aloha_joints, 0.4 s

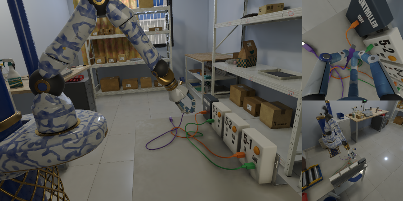R joints -9 34 5 114 64 -2 13, 602 131 892, 53 14 -84, 40 -91 10, 8, tips 0 -19 147, 8 5 146, -2 6 142. Torso joints 538. Base. Camera 409 -656 1224, 2 95 -32, 100 -5 -8
[-0.157, 0.594, 0.089, 1.988, 1.115, -0.029, 0.220, 0.05, 0.000, -0.019, 0.147, 0.008, 0.005, 0.146, -0.002, 0.006, 0.142, 0.538, 0.000, 0.000, 0.000]

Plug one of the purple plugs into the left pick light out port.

[0.218, 0.714, 0.419, 2.015, 0.817, -0.385, 0.516, 0.00, -0.001, -0.003, 0.139, -0.008, -0.008, 0.134, 0.006, -0.003, 0.136, 0.538, 0.000, 0.000, 0.000]
